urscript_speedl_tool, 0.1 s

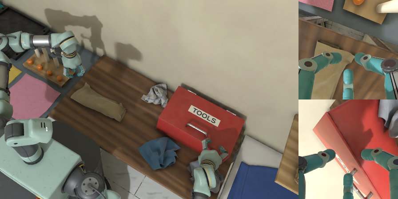R 397 1082 419, 41 56 72, -89 41 19, 50, tips 0 -33 146, 29 17 146, -28 16 146. L -273 1117 812, 0 100 0, -34 0 94, 26, tips 0 21 147, 18 -10 147, -19 -10 147. Base. Camera 1232, 9 85 52, 99 -10 0

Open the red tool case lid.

speedl(in_tool([0.005, -0.002, 0.013, 0.04, -0.05, 0.00]), a=5) # right
rq_move(166) # right
set_thumb([0.000, 0.000, 0.000]) # right
set_index([0.000, 0.000, 0.000]) # right
set_middle([0.000, 0.000, 0.000]) # right
speedl(in_tool([0.000, 0.000, 0.000, 0.00, 0.00, 0.00]), a=5) # left
rq_move(208) # left
set_thumb([0.000, 0.000, 0.000]) # left
set_index([0.000, 0.000, 0.000]) # left
set_middle([0.000, 0.000, 0.000]) # left
set_base([0.000, 0.000, 0.00])
